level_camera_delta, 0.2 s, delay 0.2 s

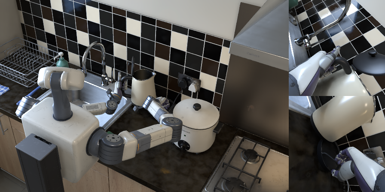R 133 1425 1662, 44 89 12, 4 -16 99, 27, tips 15 27 124, 21 69 125, 4 68 125, -13 66 122, -28 65 110. L -57 1318 1826, 85 -25 47, 49 3 -87, 0, tips 65 -96 79, 22 -35 65, 5 -35 56, -12 -34 53, -29 -43 66. Base. Camera 1479, 1 62 79, 100 -2 0

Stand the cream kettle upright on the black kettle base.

R499489500500500500498t500500500i500497500m500499500r500500500l500504500 L499498499501500500500t499500501i500499497m500496499r500499498l500499498 B500500500
